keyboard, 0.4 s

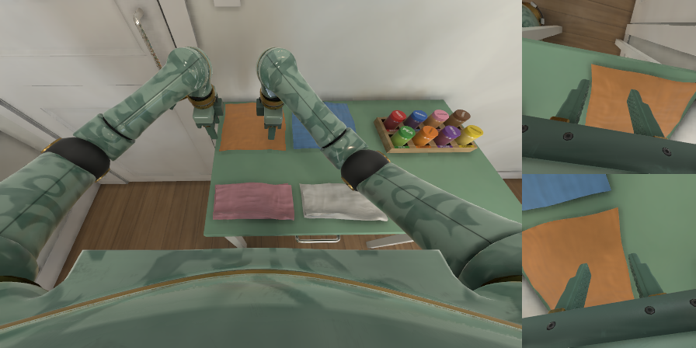R 34 431 399, 1 99 12, -2 12 -99, 52. L -151 431 400, 0 99 12, 0 -12 99, 52. Base. Head 0 62. Camera 1353, 0 88 47, 100 0 0

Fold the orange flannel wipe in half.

R> d28 r12 w59 k6 z4 L> d29 r13 w61 k6 z4
